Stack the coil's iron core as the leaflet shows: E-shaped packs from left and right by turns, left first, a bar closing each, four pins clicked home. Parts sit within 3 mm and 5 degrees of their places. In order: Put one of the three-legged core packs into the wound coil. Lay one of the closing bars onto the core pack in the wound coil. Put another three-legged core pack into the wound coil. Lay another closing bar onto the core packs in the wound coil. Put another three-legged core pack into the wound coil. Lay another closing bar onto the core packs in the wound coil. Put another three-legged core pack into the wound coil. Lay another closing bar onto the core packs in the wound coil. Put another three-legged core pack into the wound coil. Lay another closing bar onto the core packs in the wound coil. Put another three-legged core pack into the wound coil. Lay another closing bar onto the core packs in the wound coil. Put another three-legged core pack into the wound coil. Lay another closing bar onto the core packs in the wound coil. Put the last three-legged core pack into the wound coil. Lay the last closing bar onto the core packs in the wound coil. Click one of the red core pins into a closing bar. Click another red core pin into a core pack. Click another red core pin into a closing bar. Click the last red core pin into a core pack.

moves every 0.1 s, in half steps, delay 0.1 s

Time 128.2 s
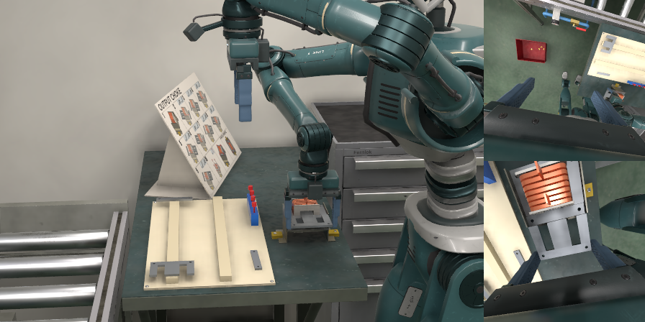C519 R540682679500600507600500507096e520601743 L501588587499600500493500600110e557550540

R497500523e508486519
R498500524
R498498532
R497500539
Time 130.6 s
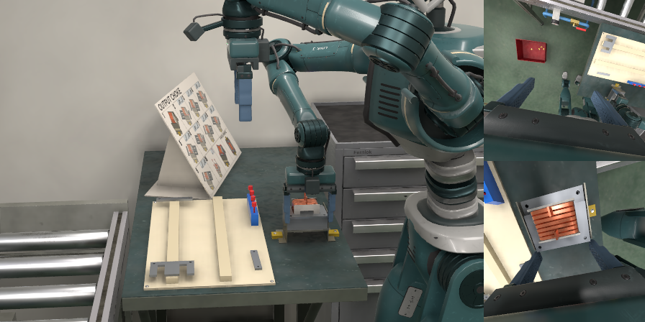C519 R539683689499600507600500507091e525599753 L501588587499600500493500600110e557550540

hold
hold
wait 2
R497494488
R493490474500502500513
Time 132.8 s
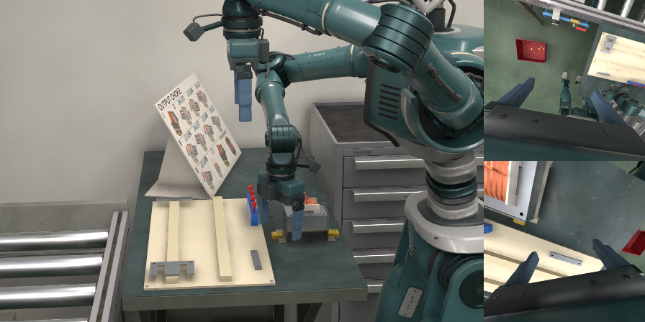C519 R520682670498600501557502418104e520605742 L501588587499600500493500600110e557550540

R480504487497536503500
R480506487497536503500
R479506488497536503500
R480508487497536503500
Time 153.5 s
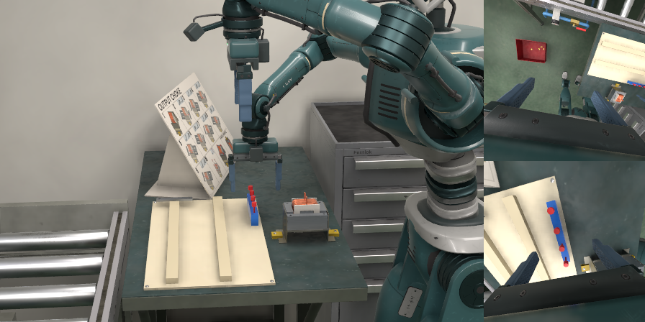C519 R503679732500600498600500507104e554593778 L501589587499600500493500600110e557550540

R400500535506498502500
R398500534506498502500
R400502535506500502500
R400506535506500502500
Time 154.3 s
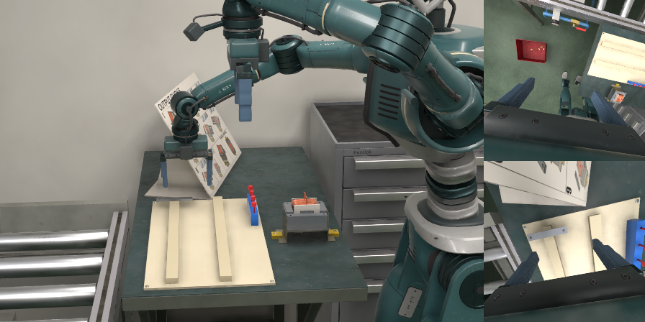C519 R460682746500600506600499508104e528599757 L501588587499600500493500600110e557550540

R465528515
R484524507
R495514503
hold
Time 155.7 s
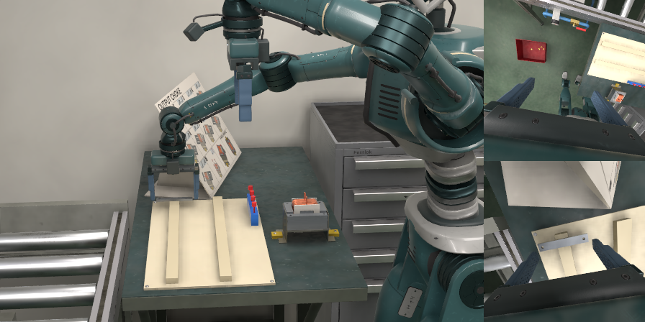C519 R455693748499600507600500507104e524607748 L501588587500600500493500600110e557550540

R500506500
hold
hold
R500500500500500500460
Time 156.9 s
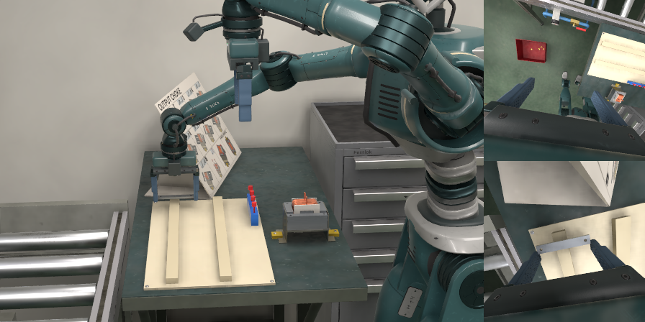C519 R457690745499600508600500508095e526604752 L501588587500600500493500600110e557550540

R553472443
R563476430498502499500
R568480421
R568482419
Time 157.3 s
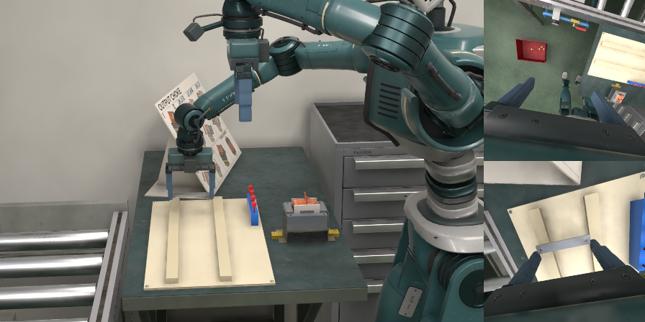C519 R471685730499600507600501507095e530597760 L501589587500600500493500600110e557550540

R569486420498502499500
R569488420
R569488420
R569490420501502498500e487490487
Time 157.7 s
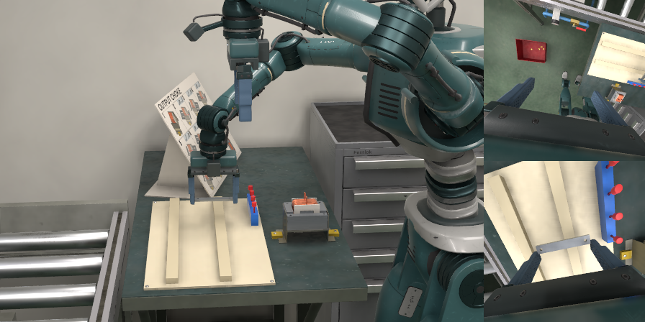C519 R486682713499600507600501506095e531595761 L501588587500600500493500600110e557550540

R571490421
R573488422
R576488428498502499500
R579488433
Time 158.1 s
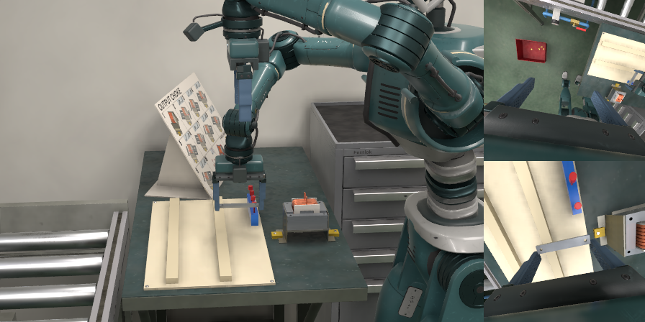C519 R503679696500600507600500504095e527595757 L501588587500600500493500600110e557550540

R586488441498502499500
R590488449500502500500
R595494461500504500500e485508477
R597502475e488510480
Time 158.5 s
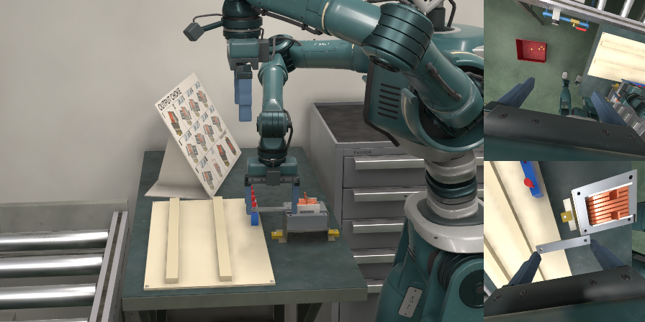C519 R523677684499600507600500502095e524596752 L501589587500600500493500600110e557550540

R584510488
R568516498500502497500
R546516503
R527514508
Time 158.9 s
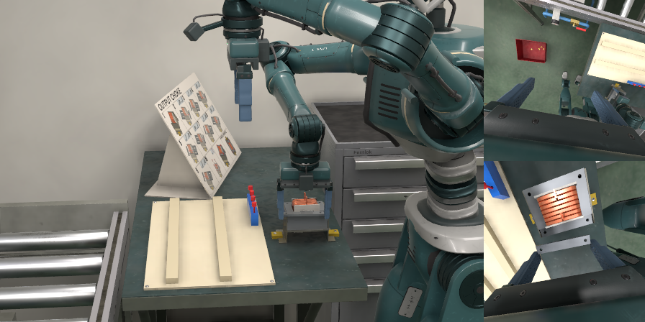C519 R538680683500600506600500501095e523601750 L501588587499600500493500600110e557550540

R512508507
hold
hold
hold
R498502506
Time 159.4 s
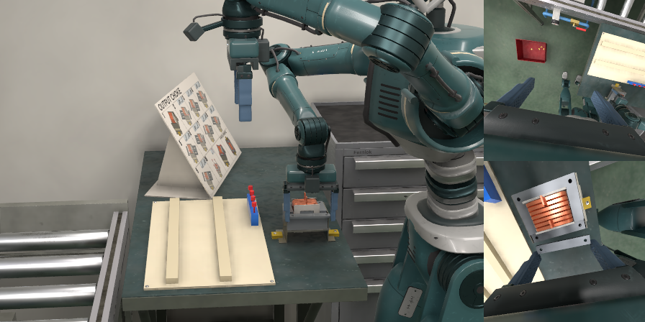C519 R540681684501600506600499501095e524602751 L501588587499600500493500600110e557550540

R497504513500500503500
R496502512
R495500509
R495500506500496500500
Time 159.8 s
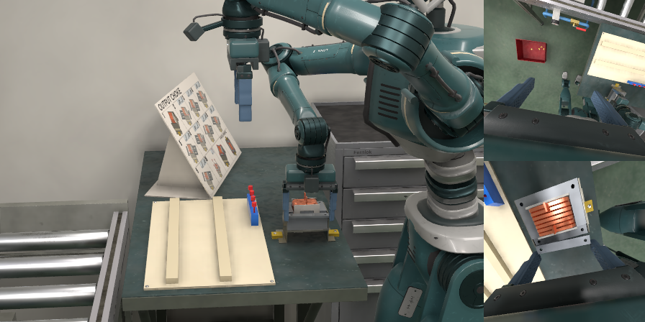C519 R539681687500600506600500501095e525601753 L501588587499600500493500600110e557550540

R499500507500494500500
R500500510500492500500
R500500510500492500500
R501500506
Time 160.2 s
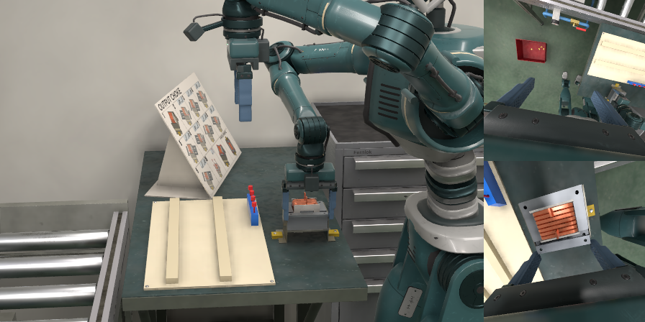C519 R539681688500600506600500507095e527601755 L501588587499600500493500600110e557550540

R500502503500498500510
R502502501500500500506
hold
hold
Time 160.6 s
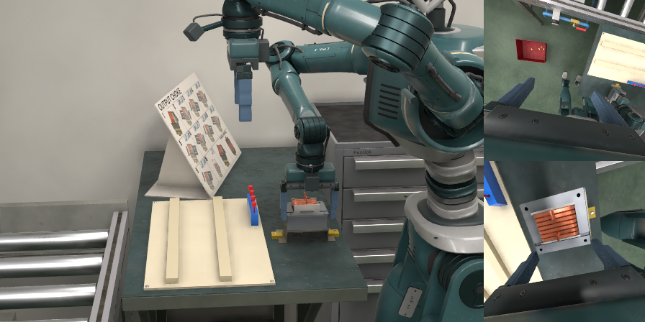C519 R539681689499600506600500507101e527601755 L501588587499600500493500600110e557550540

hold
R499498494
R502498488501500498500
R500500490
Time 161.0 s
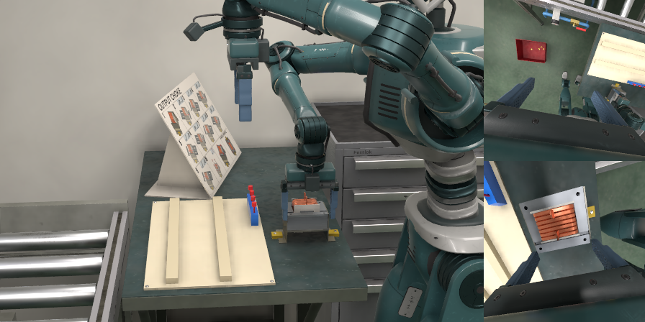C519 R540681688500600507600500507101e526601754 L501588587499600500493500600110e557550540

R499504494
hold
hold
R500500500500500500490
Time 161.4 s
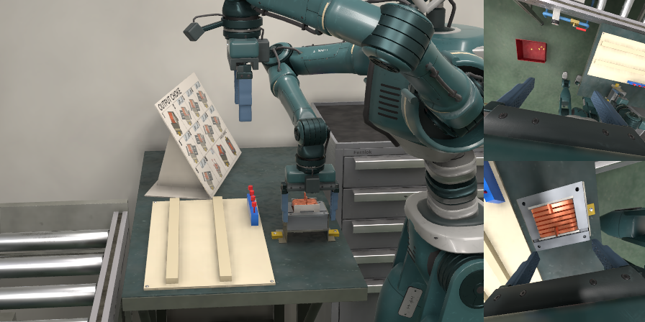C519 R539682687500600507600499507101e525601753 L501588587499600500493500600110e557550540

hold
hold
hold
R499500502
R499500507
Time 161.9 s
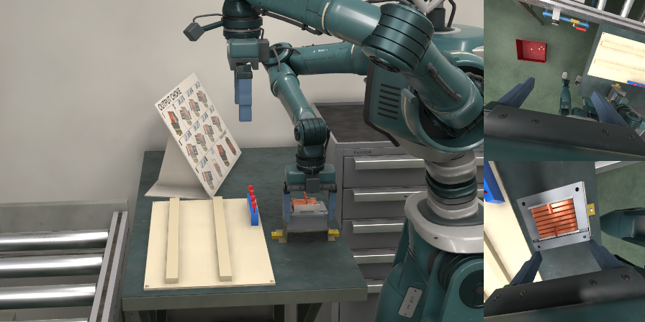C519 R539682687500600507600499507091e526601753 L501588587499600500493500600110e557550540

R500500510
R500500510
R499500507
hold
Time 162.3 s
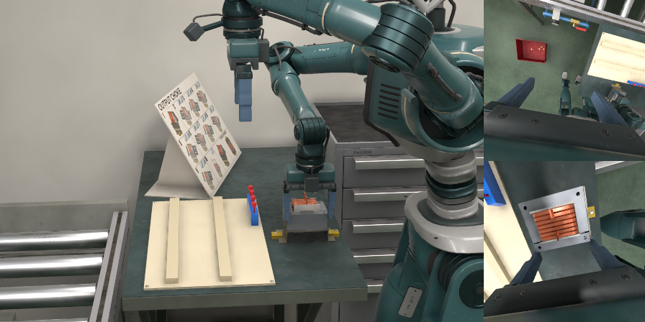C519 R539682689500600507600500507091e527601755 L501588587499600500493500600110e557550540

R500500503
hold
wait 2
R495490493
R490480487500502500460
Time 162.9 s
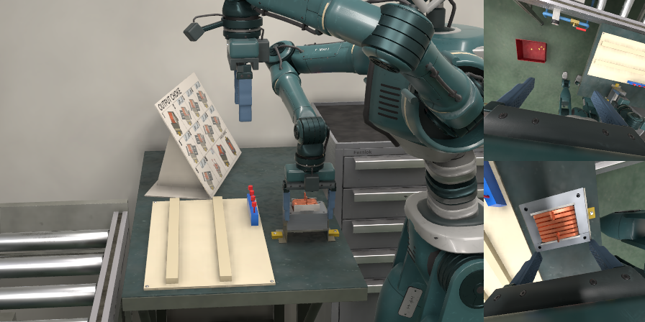C519 R539681689500600507600499507091e527600755 L501588587499600500493500600110e557550540

R482476491500512500460
R477476500504524498460
R477478507504532498460
R477484512503534497460e507484511
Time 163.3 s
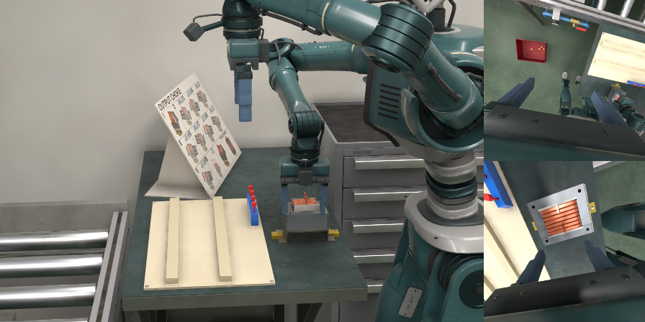C519 R535676688502600508600499495067e526598755 L501588587499600500493500600110e557550540

R477488515504536495464
R478490518505536497500
R478494521504536498500
R480496522504536498500
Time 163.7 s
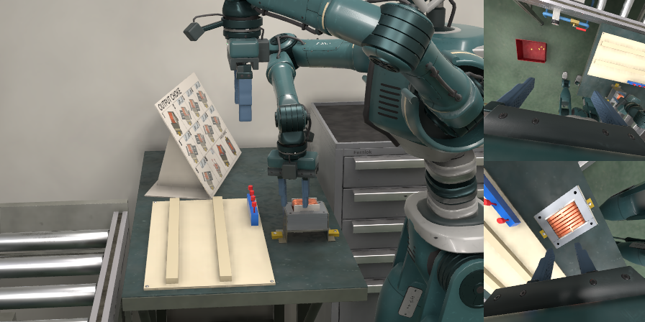C519 R530674691507599510594497467031e529596758 L501588587499600500493500600110e557550540

R480496525504536495500
R480496525504534495500
R480498525504534498500
R480498525504536498500
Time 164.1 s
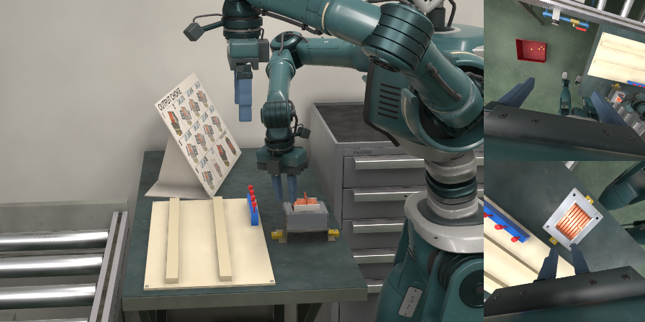C519 R525673697512599510582496443026e532595762 L501588587499600500493500600110e557550540

R480496525504536498500
R480496525504534498500
R480498525504534495500
R482498526504536495500e511492512
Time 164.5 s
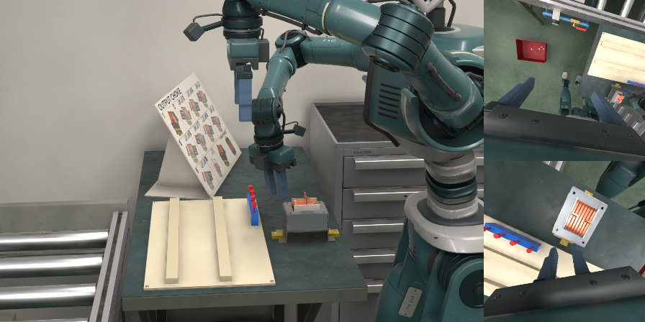C519 R521672702517598509563496423026e535595765 L501588587499600500493500600110e557550540

R480498525504536498500
R477500525504534498500
R479504527504534498500
R477508528505536497500
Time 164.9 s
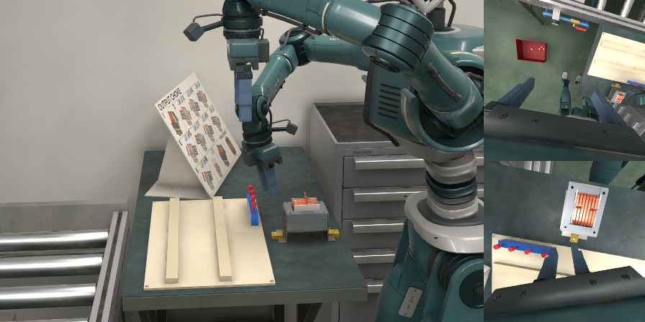C519 R516672708522597507539498408026e538594768 L501588587499600500493500600110e557550540

R476510527504536495500
R473514527503534497500
R472520529503528500500
R472526529503518500500
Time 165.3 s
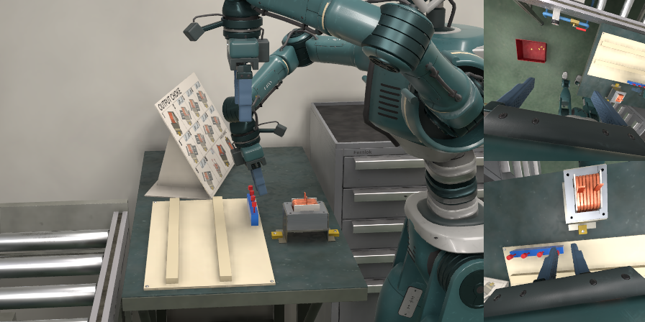C519 R511675714526597503513500401026e539595769 L501588587499600500493500600110e557550540

R478526521501508498500
R487520510500502500500
R495512503
R499504502
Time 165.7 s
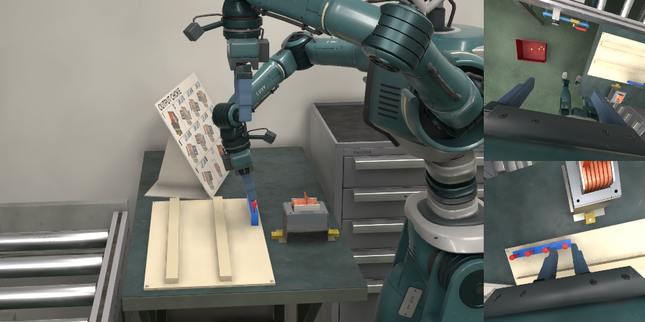C519 R507680718526596502507500400026e539597768 L501588587499600500493500600110e557550540

hold
hold
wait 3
R501510498
R503518497
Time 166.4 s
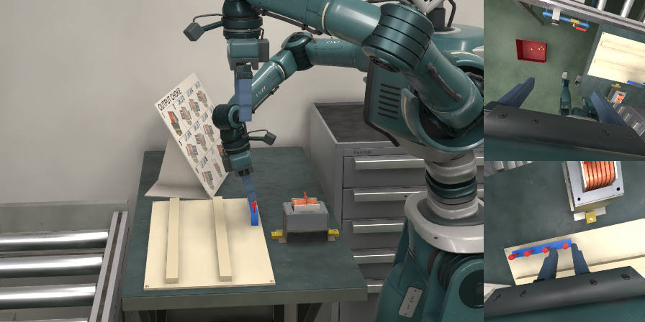C519 R506680718526597502508500400026e539597768 L501588587499600500493500600110e557550540

R503518497
R503514500
R502510501
R500504500
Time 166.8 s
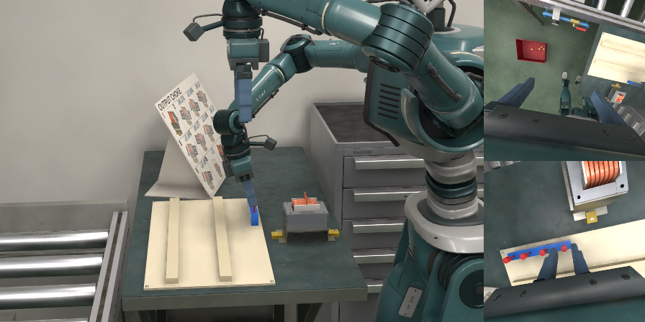C519 R507684718526597502508500400026e538599767 L501588587499600500493500600110e557550540

hold
R500500497500500500474
hold
R500500500
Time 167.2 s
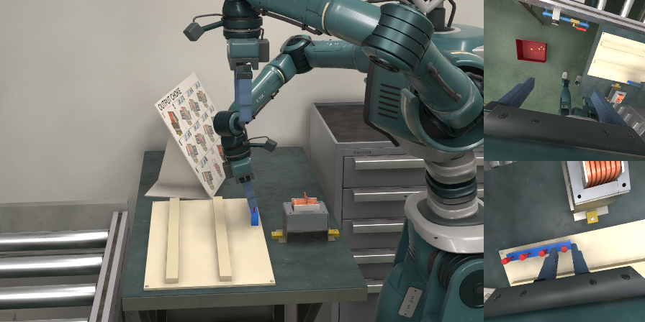C519 R507684717526597502508500400017e538599767 L501588587499600500493500600110e557550540

hold
hold
R500492500
R500480500
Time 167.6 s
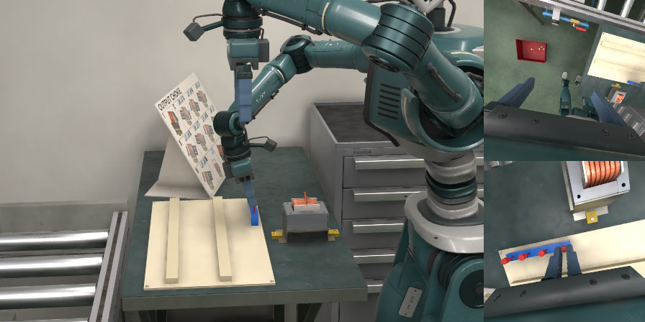C519 R507684717526597502508500400010e538598767 L501588587499600500493500600110e557550540

R500468500
R502460501e503478505
R507456498
R516456493
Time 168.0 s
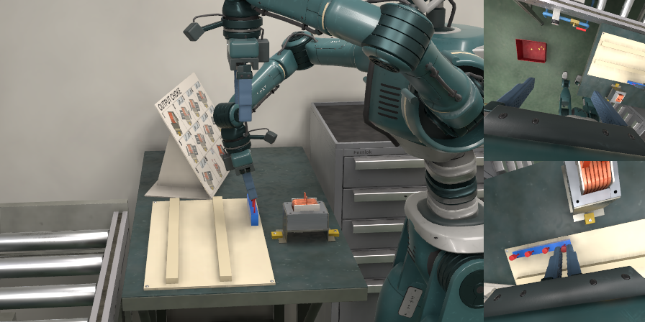C519 R507676717526597502507500400010e540594769 L501588587499600500493500600110e557550540

R532456485
R546454478
R557460474
R561470472
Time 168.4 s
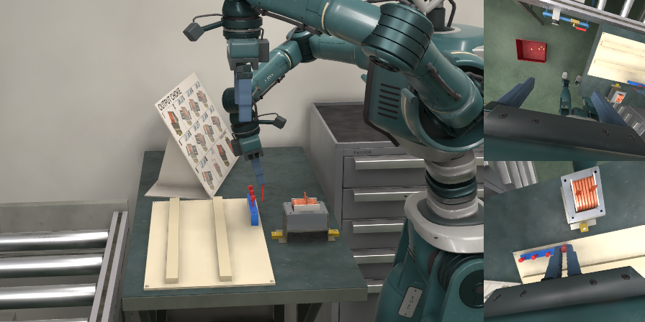C519 R515666714525597502508501400010e543591772 L501588587500600500493500600110e557550540

R554488474
R542502480
R524510489
R511514496
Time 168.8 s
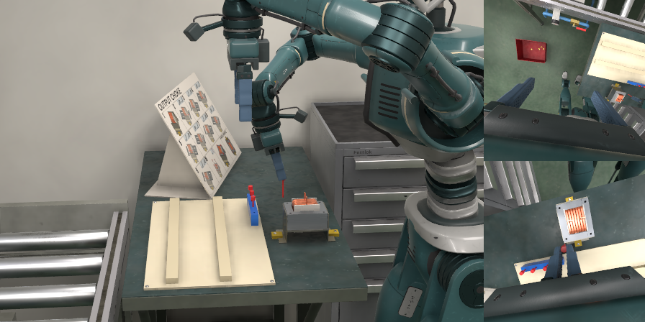C519 R526664709526597503508501400010e544592773 L501588587500600500493500600110e557550540

R504510498
hold
hold
hold
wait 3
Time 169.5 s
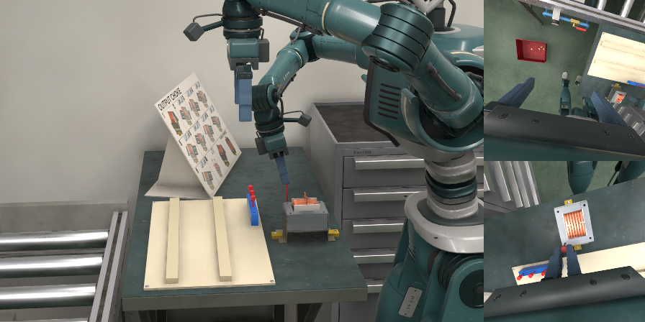C519 R527666708526597502508500400010e544592773 L501588587499600500493500600110e557550540

R502502501497500500500
R502502501493500499500
R502504501
R500506500
R500510500
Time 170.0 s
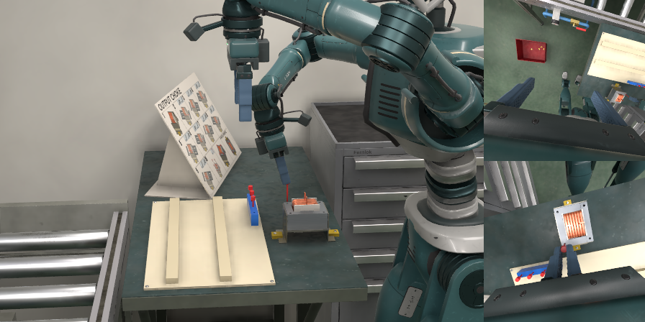C519 R527667709526596499508497400010e546593774 L501588587499600500493500600110e557550540

R500514500
R500518500
R500522500
R500524500
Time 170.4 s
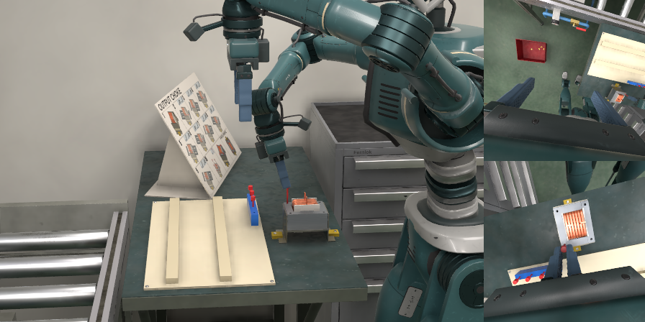C519 R527670709526596499508497400010e545594773 L501588587499600500493500600110e557550540

R500524500
R500524500
R500528500e494506495
R502528501e495504496
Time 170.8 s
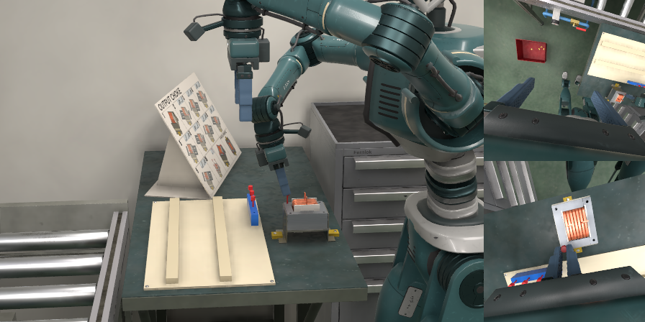C519 R527674708527596500508497400010e544595772 L501588587499600500493500600110e557550540

R502530501
R502524501
R502518501
hold
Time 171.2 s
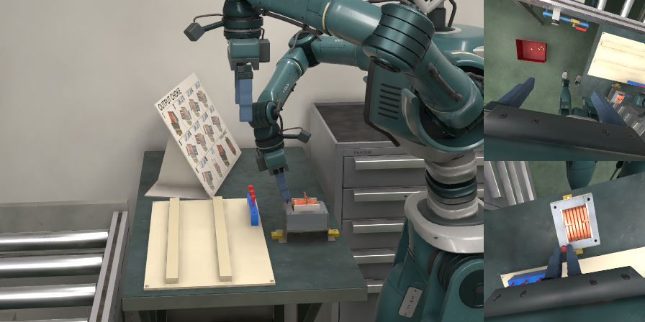C519 R527677708527596499508497400010e543596772 L501588587499600500493500600110e557550540

hold
R502518501
R502524501
R502526501
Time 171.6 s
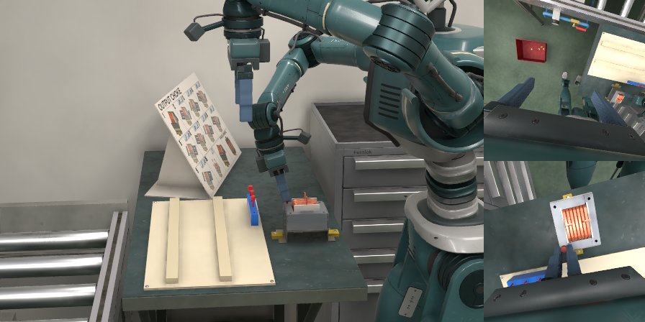C519 R527678708527596499508497400010e543597772 L501588587499600500493500600110e557550540

R502526501
hold
R502518501
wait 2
R502510501
R502504501
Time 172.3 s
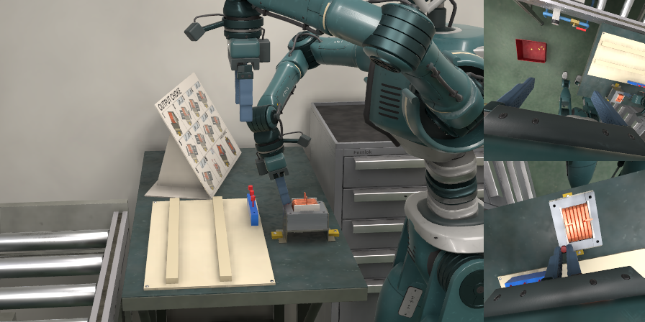C519 R527679708527596500508497400010e543597771 L501588587499600500493500600110e557550540

R502500501
R502498501
R502496501
R502496501500500500516
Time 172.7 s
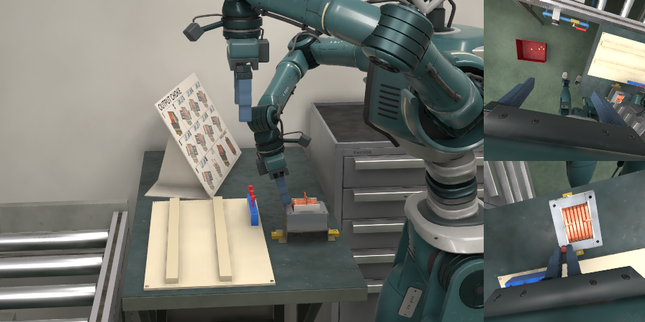C519 R527679709526597499508497400010e543597772 L501588587500600500493500600110e557550540

hold
hold
hold
R498500499
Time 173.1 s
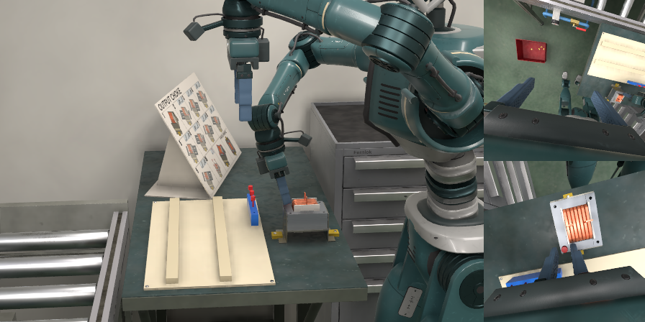C519 R528679709526597499508497400026e544597772 L501588587499600500493500600110e557550540

R498492499
R499484502
R494474508
R482468516
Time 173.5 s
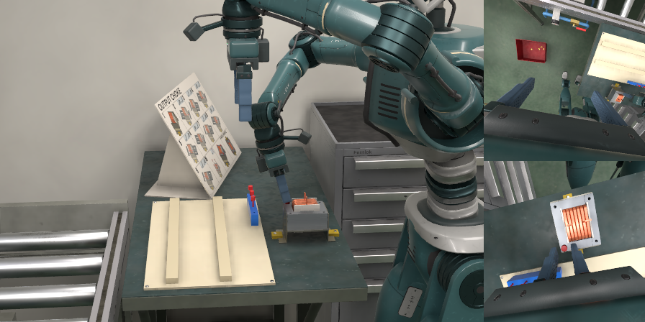C519 R527676709526597499508497400026e545595773 L501588587499600500493500600110e557550540

R462478534
R446490551503500500500
R437504562504500501500
R434516563
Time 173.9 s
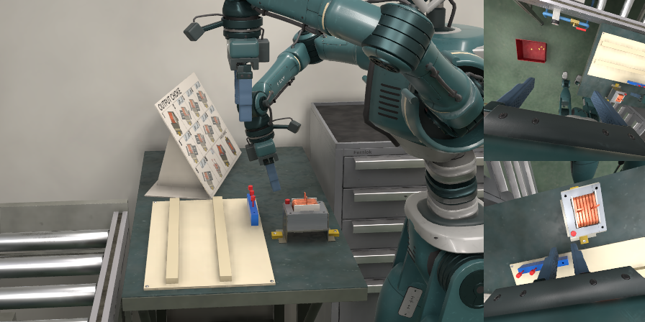C519 R518672718526597500508498400026e547594774 L501588587499600500493500600110e557550540

R446526551503500500500
R462530538e483500489
R477528522e491504492
R488520511e495506496
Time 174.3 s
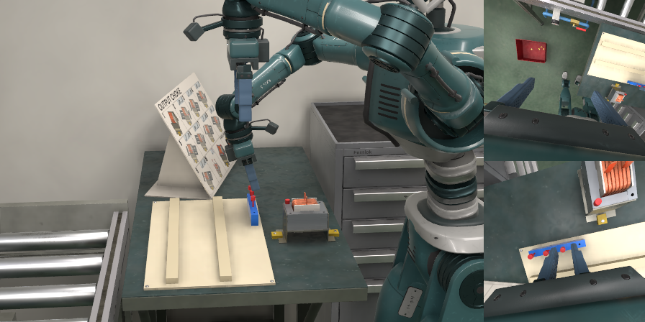C519 R507678728526596502507500400026e544595773 L501589587500600500493500600110e557550540

R499514504502500501500
hold
hold
R500500500
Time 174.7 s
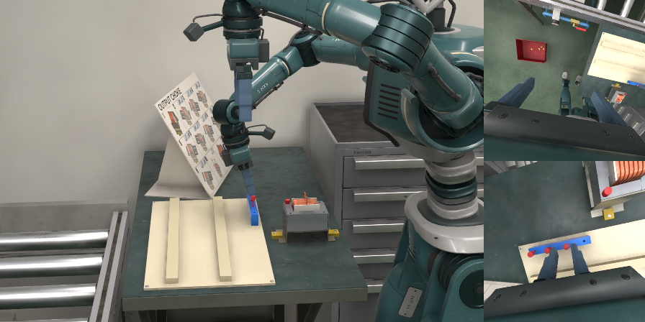C519 R506680729526597502508500400026e544595772 L501588587499600500493500600110e557550540

hold
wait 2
R500510497
R501520496
R501520496
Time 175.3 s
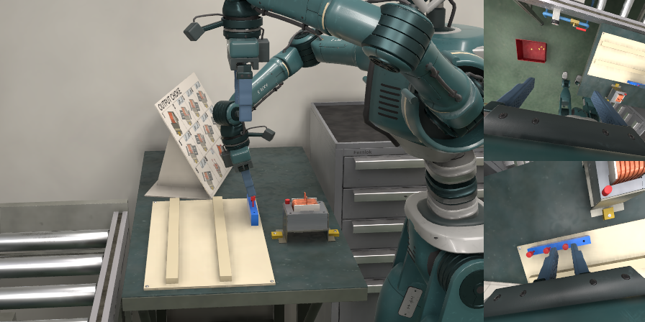C519 R506682728526597502507500400026e543596772 L501588587499600500493500600110e557550540

R500514497
R500508500
hold
R500502500
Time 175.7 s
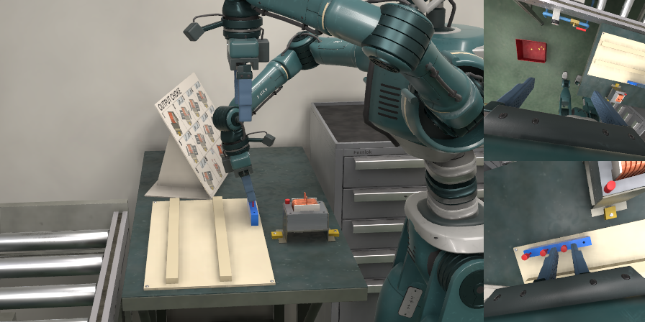C519 R506684728526597502508500400026e543597771 L501588587499600500493500600110e557550540

R500500500500500500474
R500500500
hold
hold
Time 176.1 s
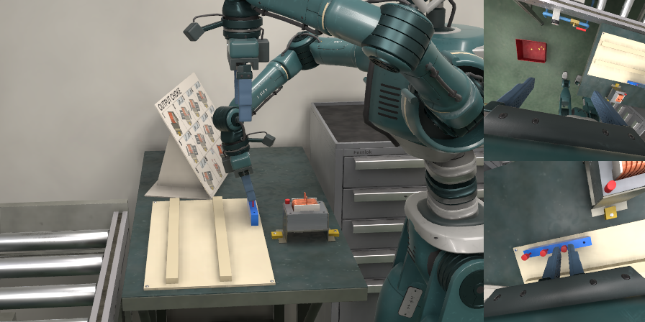C519 R506684728526597502508500400011e543597771 L501588587499600500493500600110e557550540

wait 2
R500498500
R500492500
R500482500
R500468500
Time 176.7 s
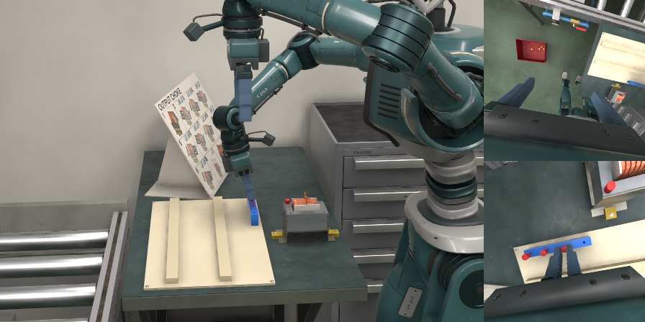C519 R506682728526597502507500400010e543596772 L501588587499600500493500600110e557550540

R500458497
R507454488
R513450474
R524448450
